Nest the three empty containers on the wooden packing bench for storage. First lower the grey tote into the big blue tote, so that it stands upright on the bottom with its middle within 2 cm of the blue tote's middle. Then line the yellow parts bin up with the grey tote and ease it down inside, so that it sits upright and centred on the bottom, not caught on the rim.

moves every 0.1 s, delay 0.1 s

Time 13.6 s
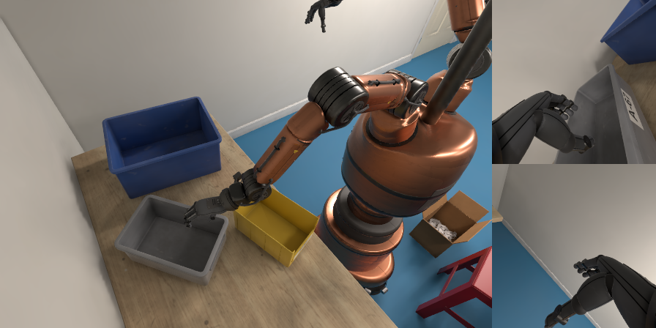C549 R569626547501600500445501583081t513490603i518589604m503590605r489590602e654553507 L467685357465593495592536515050t513492605i517429605m503429605r490429602e552591370

L509499487500519501500e523515469
L509499486500519501500e516514479
L510500486500519501500e507512489
L511501487500519501500e499510497
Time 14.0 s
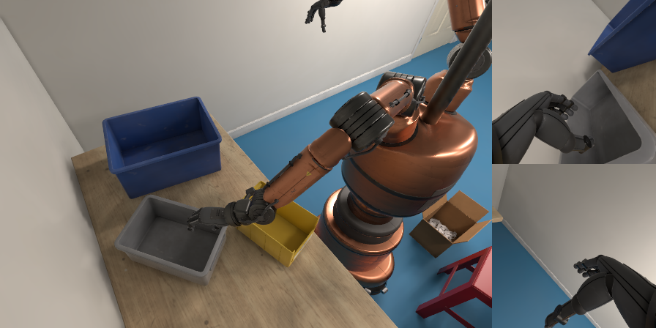C549 R569626547501600500445501583081t513490603i518589604m503590605r489590602e654553507 L471685351463593504592537489050t513492605i517429605m503429605r490429602e560596360

L511501488500519500500
L511501488500517499500
L510501488500514500500
L510501487500509500500
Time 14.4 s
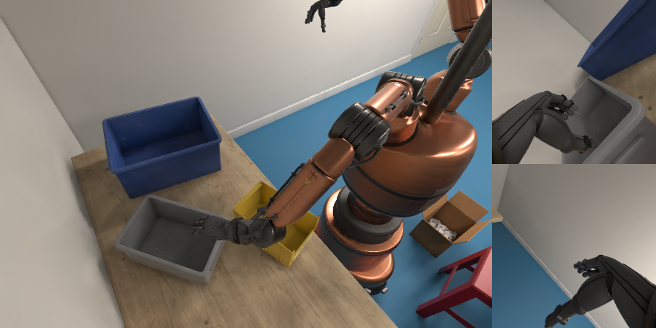C549 R569626547501600500445501583081t513490603i518589604m503590605r489590602e654553507 L476685346465593514586537466050t513492605i517429605m503429605r490429602e558602360

L511500487
L507500492500501500500
hold
hold
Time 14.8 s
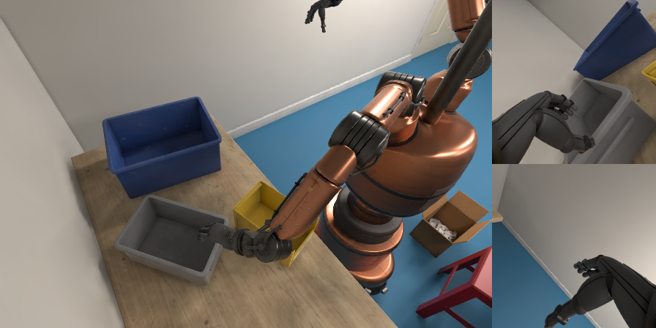C549 R569626547500600500445501583081t513490603i518589604m503590605r489590602e654553507 L479686342466593516584537461050t513492605i517429605m503429605r490429602e559603359

L500499500
L500501500t500495500i500505500m500505500r500505500
L500511500
L499522500t500495500i500505500m500505500r499505500
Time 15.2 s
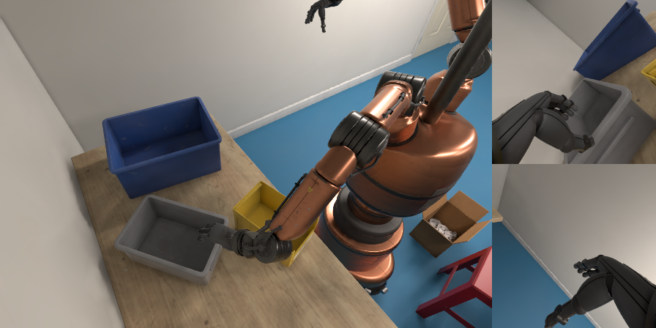C549 R569626547500600500445501583081t513490603i518589604m503590605r489590602e654553507 L479687342466593516584537461043t513489605i517433605m503433605r490432602e559605359

L499530500t500496500i500505500m500505500r499505500
L499533500t500496500i500505500m500505500r500505500
L499528501t500496500i500505500m500505500r500505500
L498519502t500496500i500505500m500505500r500505500
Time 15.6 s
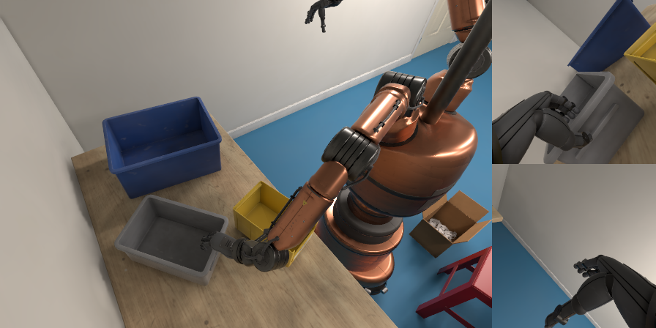C549 R569626547501600500445501583081t513490603i518589604m503590605r489590602e654553507 L478700342466593516584537461033t513484605i517439605m503439605r489438602e557617358

L498509501t500496500i500505500m500505500r500505500
L500503500t500496500i500505500m500505500r500505500
Lt500495500i500505500m500505500r500505500
Lt500495500i500505500m500505500r500505500
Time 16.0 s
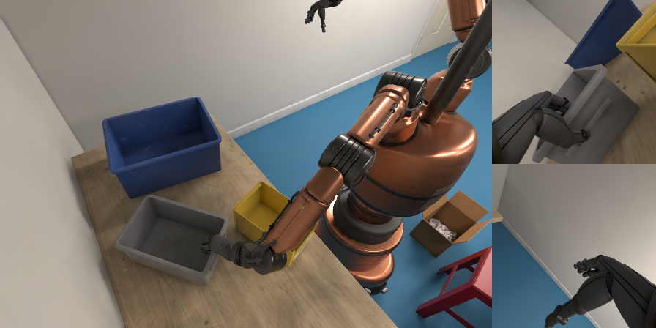C549 R569626547501600500445501583081t513490603i518589604m503590605r489590602e654553507 L478703342466593516584537461022t513479605i517445605m503445605r489444602e557619359

Lt500495500i500505500m500505500r500505500
Lt500495500i500505500m500505500r500505500
Lt500495500i500505500m500505500r500505500
Lt500495500i500505500m500505500r500505500
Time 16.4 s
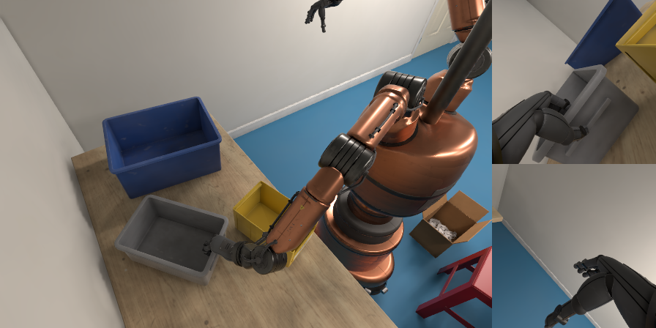C549 R569626547501600500445501583081t513490603i518589604m503590605r489590602e654553507 L478703342466593516584537461010t513473605i517451605m503451605r489450602e557619359

Lt500495500i500506500m500505500r500505500
L500500500t500495500i500501500m500505500r500505500
Lt500494500m500505500r500504500
Lt500498499i500502499m500501499r500505500
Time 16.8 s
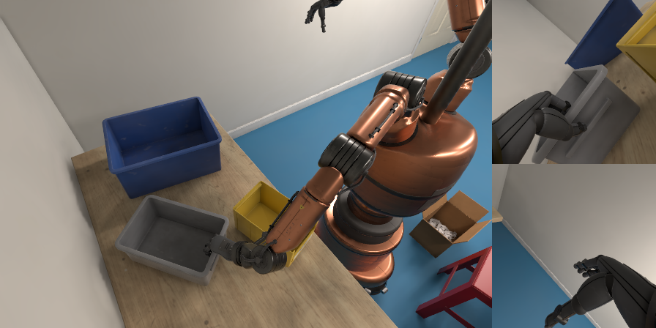C549 R569626547501600500445501583081t513490603i518589604m503590605r489590602e654553507 L478703342466593516584537461001t513468605i517453606m503456606r489456602e556619359

Lt502482492i499513495m501505496r500505500
Lt504467480i498523489m501511493r501506497
Lt507458469i498527484m501514492r502509495
Lr502509495
hold
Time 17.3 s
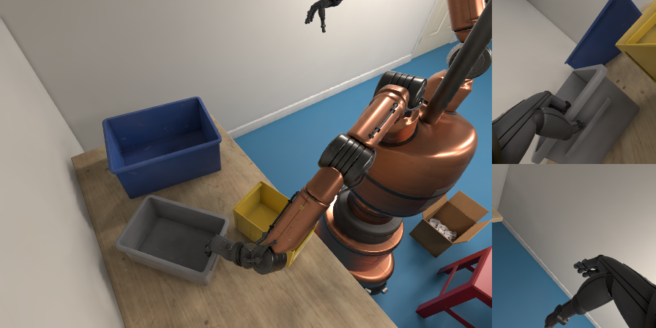C549 R569626547501600500445501583081t513490603i518589604m503590605r489590602e654553507 L478703342466593516584537461000t514465604i518456605m503457605r488458602e556619359

Li498527484m501513492
L500498500t506461471r503509496
L500492500
L500484499501500502500e505488497
L500473499502500503500r503510495e508480496
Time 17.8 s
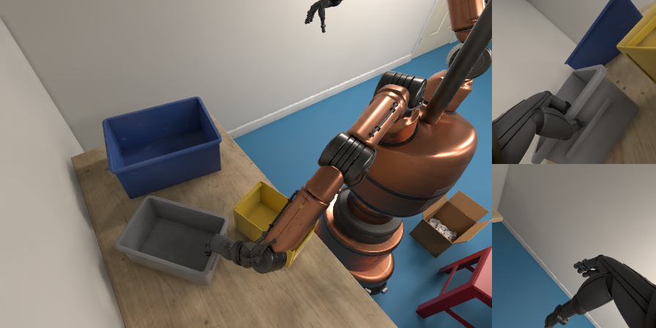C549 R568626547501600500445501583081t513490603i518589604m503590605r489590602e654553507 L478700342466593516584537460000t514466604i517456605m504458605r488459603e557617358

L501464500502499504500e508472496
L500452503502498505500e508463497
L500447506503498506500t505459469i498525485m501511493r503507496
L499444511502496505500
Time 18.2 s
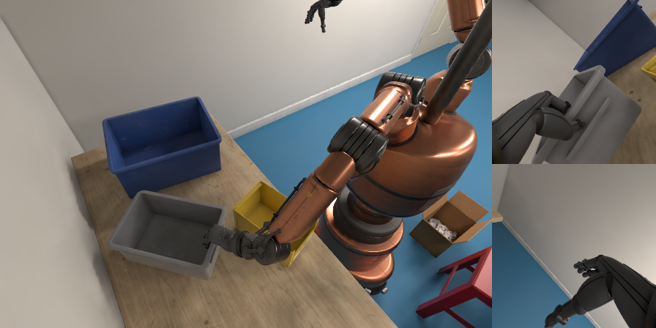C549 R569626547501600500445501583081t513490603i518589604m503590605r489590602e654553507 L478683343463591517583541463000t515467604i517456605m503459604r489461602e560601358

L498444515501494504500e503449517
L497446522501493503500e499449526
L495449527501493502500e502453528
L493454533501493502500
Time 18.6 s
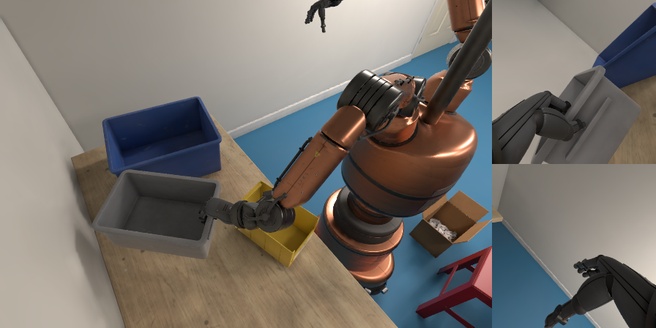C549 R569626547501600500445501583081t513490603i518589604m503590605r489590602e654553507 L476661352460591513586542472000t515467604i518456605m503459604r490461602e561579369

L492458538501492503500
L491465544501492504500
L490471549500492504500t504459471m501510494
L489478551500492504500
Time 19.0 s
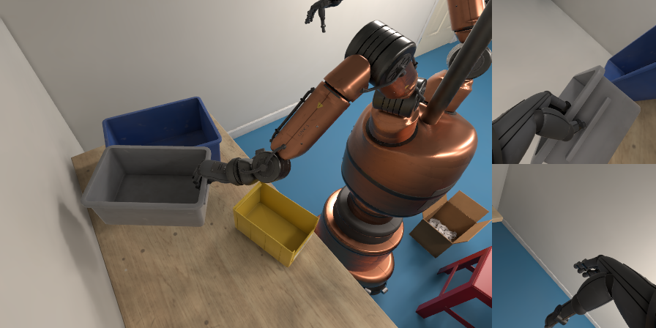C549 R569626547501600500445501583081t513490603i518589604m503590605r489590602e654553507 L471646370458590508589543483000t515467604i518456605m504459604r490461602e563564382

L489483552501492504500
L489488554501491503500
L489492554500491503500
L489494554500491503500
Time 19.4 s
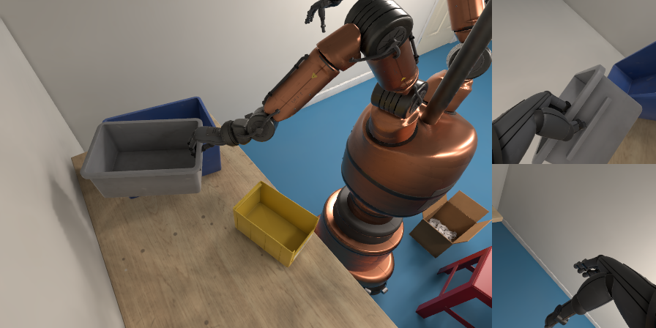C549 R569626547501600500445501583081t513490603i518589604m503590605r489590602e654553507 L465642393457590503590543494000t515467604i518457605m506459605r490461602e562558393

L489496555501491503500
L489496554500491503500
L489497555500491503500
L489497555500491503500
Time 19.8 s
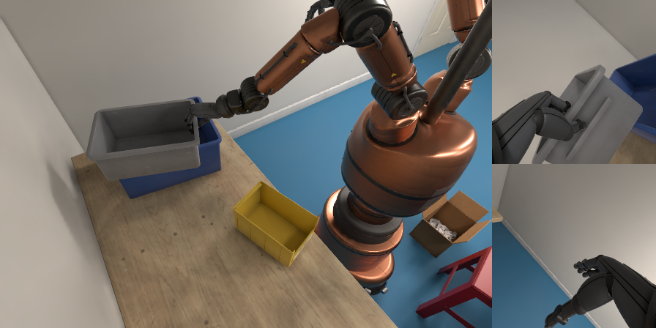C549 R569626547501600500445501583081t513490603i518589604m503590605r489590602e654553507 L460642417457590498590543506000t515467604i518457605m506459605r490460602e557558405

L489497556500491503500
L489497556499492502500
L490497556499492502500
L491497554500492503500
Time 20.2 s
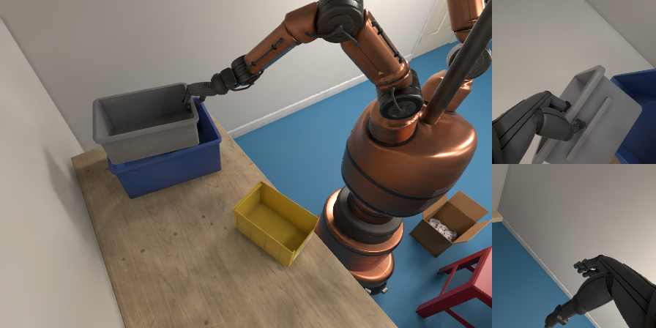C549 R569626547501600500445501583081t513490603i518589604m503590605r489590602e654553507 L454642441457590493589543517000t515467604i518457605m506459605r490461602e549563418

L491497551500493503500m499510493r501508495
L491497544499495503500
L493497536499496502500
L495497527499497503500
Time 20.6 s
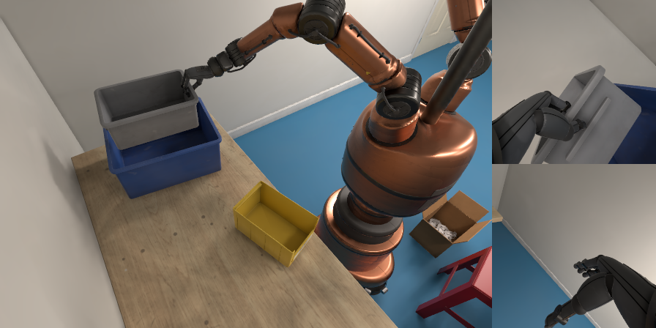C549 R569626548501600500445501583081t513490603i518589604m503590605r489590602e654553507 L449642460458590489587543524000t514467604i518457605m503459604r489461602e543570430

L497496519499498503500t503459471m501509495r503508495
L499496510
hold
Lm499510494r498505496
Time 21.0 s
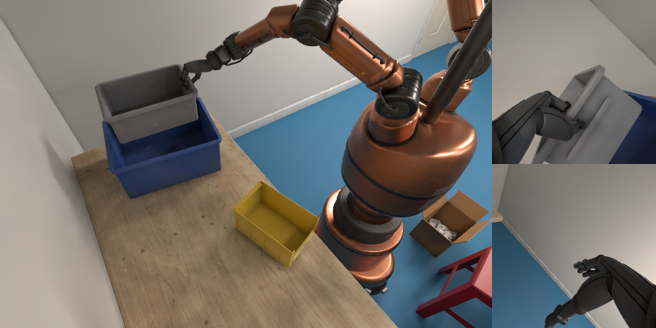C549 R569626548501600500445501583081t513490603i518589604m503590605r489590602e654553507 L448642465458590488586543526000t515467604i518457605m506459605r493461602e542573433

L501497499498500503500
hold
hold
L501506499498499502500
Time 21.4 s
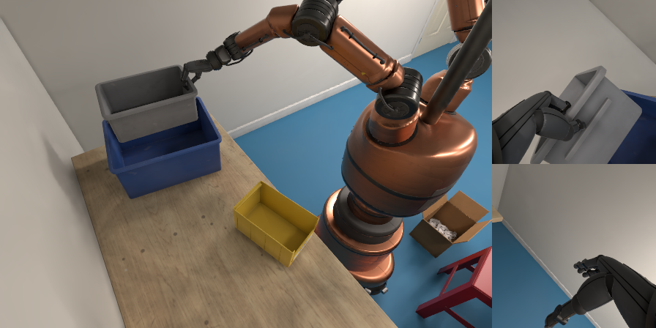C549 R569626547501600500445501583081t513490603i518589604m503590605r489590602e654553507 L448642465458590488586544525000t514467604i518457605m502459604r490460601e542573434

L500516498
L500528497498499503500
L500536497497498503500
L501544498
